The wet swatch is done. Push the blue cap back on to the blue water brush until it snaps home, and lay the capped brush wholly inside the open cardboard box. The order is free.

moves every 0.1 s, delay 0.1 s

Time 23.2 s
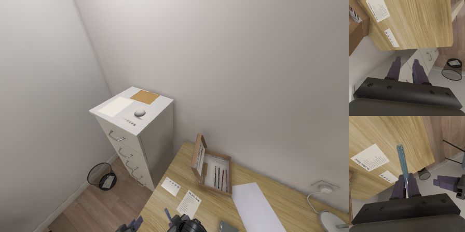C542 R496693269468592523421488439013e588658207 L451705274527572564418552477033e446657154

R521505517497508498500
R530506524496511497500
R537508529495514497500
R540509531494516497500
R542509532494516497500
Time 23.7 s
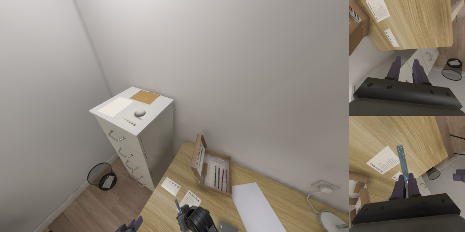C542 R509696279475594522412487455013e577658196 L451705274527572564418552477033e446657154

R542509532494516496500
R542509533494516496500
R542509533494516496500
R541509532494516496500
R541508532494516496500
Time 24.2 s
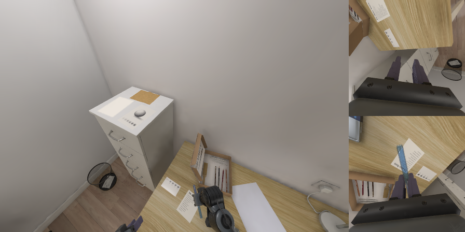C542 R532701297486598515402489485013e564660202 L451704274527572564418552477033e446657154

R541508532494516496500
R540508532494516497500
R539510533495515497500
R537511534495513497500
R533513537496511497500
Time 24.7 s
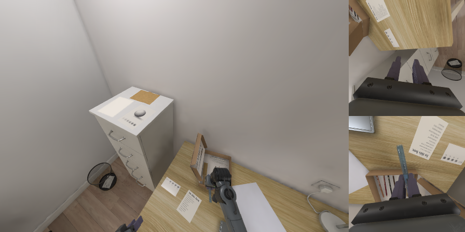C542 R555706314496600506402495516013e564662221 L451704274527572564418552477033e446657154

R527515540497509497500
R521518542498507498500
R516519543499505499500
R511518539
R506515532
